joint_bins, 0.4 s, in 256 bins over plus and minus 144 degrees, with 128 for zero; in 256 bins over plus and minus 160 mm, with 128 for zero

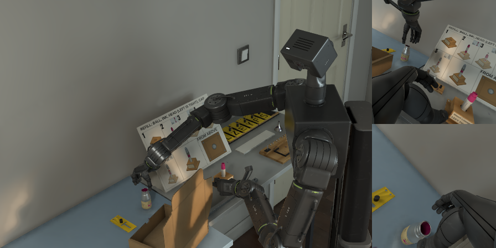R joints 78 12 -101 55 48 -69 93, 675 -115 114, 0 0 -100, 83 -56 0, 60, tips 13 3 104, 17 76 105, 4 76 105, -10 76 102, -23 75 92. L joints 17 20 -73 111 -19 -38 118, 350 -153 106, 0 -88 -47, -100 0 0, 43, tips 12 -12 105, 20 -67 105, 5 -67 105, -8 -34 55, -18 -33 50. Torso joints 855. Base. Camera 313 1411 1245, 10 -87 -49, -100 -8 -6

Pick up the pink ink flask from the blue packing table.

127 128 128 127 127 129 128 158 128 132 128 128 124 128 128 124 128 128 125 128 128 124 129 128 128 128 128 128 128 128 137 128 128 128 128 128 128 128 128 128 128 128 128 128 128 128 128 128 128 128
